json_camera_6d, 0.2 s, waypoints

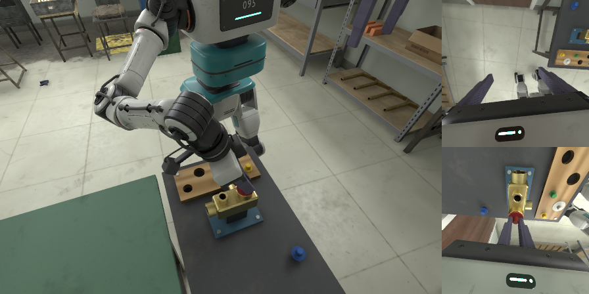R 61 88 543, 42 53 74, -27 -71 66, 17. L 377 -282 571, 2 68 73, -84 41 -35, 128. Base. Camera 610, -2 -68 -74
{"right": {"position": [0.061, 0.088, 0.543], "rotation": [-0.865, 0.475, 0.159, -0.267, -0.706, 0.656], "gripper": 0.017}, "left": {"position": [0.377, -0.282, 0.571], "rotation": [0.538, 0.612, -0.579, -0.843, 0.406, -0.354], "gripper": 0.128}, "base": [0.000, 0.000, 0.000]}

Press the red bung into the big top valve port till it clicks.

{"right": {"position": [0.061, 0.087, 0.542], "rotation": [-0.866, 0.475, 0.159, -0.267, -0.705, 0.657], "gripper": 0.038}, "left": {"position": [0.377, -0.282, 0.572], "rotation": [0.538, 0.612, -0.579, -0.843, 0.405, -0.354], "gripper": 0.128}, "base": [0.000, 0.000, 0.000]}
